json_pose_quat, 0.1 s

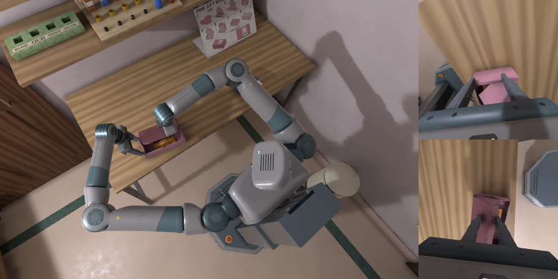R 554 154 144, 22 -5 -97, -95 23 -23, 40. L 594 327 79, -6 -26 -96, 97 -25 1, 76. Base. Camera 41 302 1205, 30 -24 -92, -61 -79 1
{"right": {"position": [0.554, 0.154, 0.144], "rotation": [0.072, -0.614, 0.781, -0.088], "gripper": 0.040}, "left": {"position": [0.594, 0.327, 0.079], "rotation": [0.085, 0.784, 0.606, -0.106], "gripper": 0.076}, "base": [0.000, 0.000, 0.000]}

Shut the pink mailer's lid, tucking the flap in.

{"right": {"position": [0.545, 0.157, 0.118], "rotation": [0.091, -0.613, 0.776, -0.114], "gripper": 0.055}, "left": {"position": [0.593, 0.328, 0.068], "rotation": [0.080, 0.785, 0.606, -0.102]}}
